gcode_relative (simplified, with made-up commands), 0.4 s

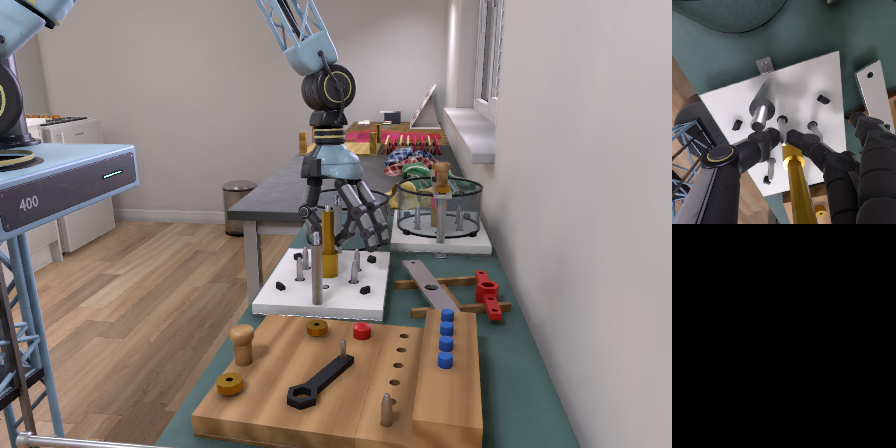R 544 278 85, 4 -11 -99, 95 -29 7, 5, tips 0 -16 175, 30 95 176, 0 12 177, -30 94 177. Camera 731 -689 406, -18 94 -29, 98 18 -1

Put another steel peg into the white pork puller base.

G91 G1 X0.7 Y-0.1 Z-14.9 A-0.3 B-0.1 C0.0 S0.0
